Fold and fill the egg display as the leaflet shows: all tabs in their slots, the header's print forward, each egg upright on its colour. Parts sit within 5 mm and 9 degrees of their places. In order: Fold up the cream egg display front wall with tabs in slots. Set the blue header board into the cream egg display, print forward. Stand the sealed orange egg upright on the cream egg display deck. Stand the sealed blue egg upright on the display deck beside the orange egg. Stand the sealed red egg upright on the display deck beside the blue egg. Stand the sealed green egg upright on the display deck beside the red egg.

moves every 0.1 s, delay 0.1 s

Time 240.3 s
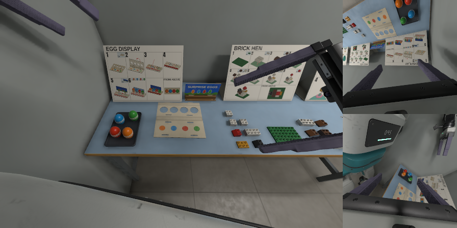C550 R537544286413550504479457587128e624566242 L438520343536573557407529522128e465463250 E510550

hold
E501490
E504465
E507432
E510403
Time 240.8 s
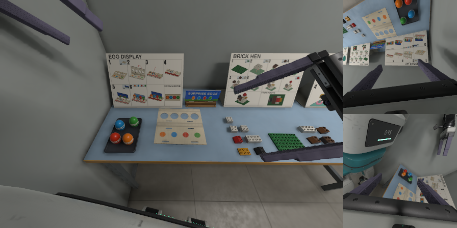C543 R538547284413550505480457588128e624568238 L440523342537573557407529524128e465466249 E511543

E511388
E511392
E509414
E505448
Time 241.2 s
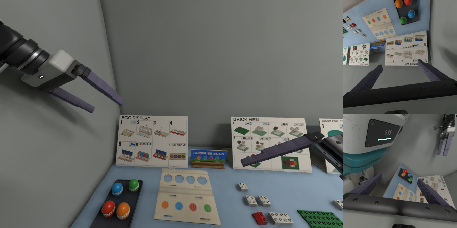C517 R540557279414550509484457589128e624579230 L445534343540573555408529528128e466477248 E514516

hold
hold
hold
hold
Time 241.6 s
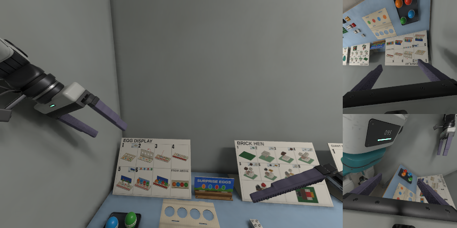C512 R541560279414550510485457589128e624581229 L446536343540573555409529529128e466479248 E514511

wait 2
E500503
E498521
E495551
E492584
E489607
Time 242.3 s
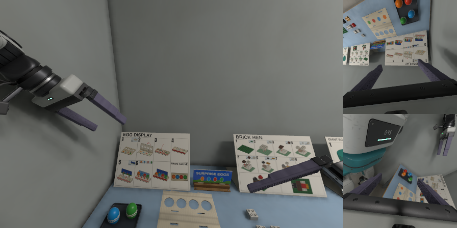C519 R540556280414550509484457589128e624578231 L445533342540573555408529528128e466476248 E514519

E488612
E490599
E493569
hold
